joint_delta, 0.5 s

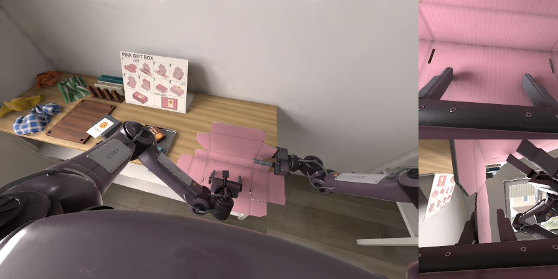R joints 72 39 -147 67 67 47 -84, 470 -121 972, 3 99 -11, -100 4 4, 27. L joints 60 14 -131 102 31 -83 98, 400 -8 878, 78 -2 -63, -2 -100 0, 110. Torso joints 853. Base. Head 12 55. Camera 125 14 1553, 56 12 -82, 21 -98 0

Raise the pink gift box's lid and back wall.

R559633495753222447026518 L484510513493490514493500 T499 B500500500
